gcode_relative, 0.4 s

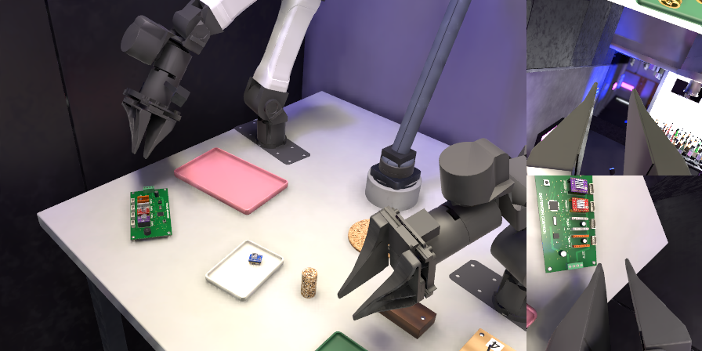R 378 -271 966, 62 12 -77, 78 -19 60, 21. L 336 216 971, 92 -21 -32, 16 97 -18, 31. Camera 703 510 1466, -51 -66 -56, -80 60 1

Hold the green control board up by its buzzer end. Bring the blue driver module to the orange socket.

T1 G91 G1 X9.3 Y25.2 Z-7.7 A-14.5 B6.0 C4.5 S20.9
T2 G91 G1 X-8.0 Y-54.1 Z-6.9 A4.6 B5.0 C-8.2 S30.7
